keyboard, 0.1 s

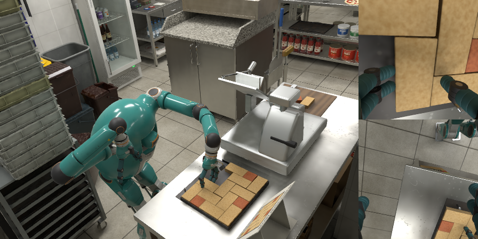R -329 929 1026, 0 100 0, 42 0 91, 126, tips 0 -75 146, 12 74 147, -12 74 147. L 9 1143 1116, -19 96 -19, -66 -27 -71, 59, tips 0 38 145, 12 -38 147, -12 -38 147. Base. Camera 1190, -6 56 83, 99 12 0

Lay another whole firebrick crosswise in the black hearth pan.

L> d1 r10 w16 q2 x2
